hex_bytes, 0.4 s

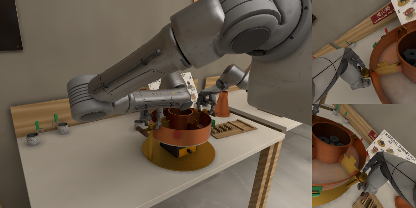R 265 405 1045, 0 100 -1, -80 1 60, 25, tips 14 22 134, 16 79 136, 7 47 80, -11 44 71. L -6 403 854, 0 100 0, 80 0 -60, 25, tips 14 -22 134, 17 -79 136, 7 -47 80, -11 -43 71. Base. Camera 577, 1 34 94, 100 -3 0

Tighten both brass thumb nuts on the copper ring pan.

800800800800800800D7380B8398008067AD801800800800800800800800800800800800800DA98057AF7FF80185D801800800800800800800800800800
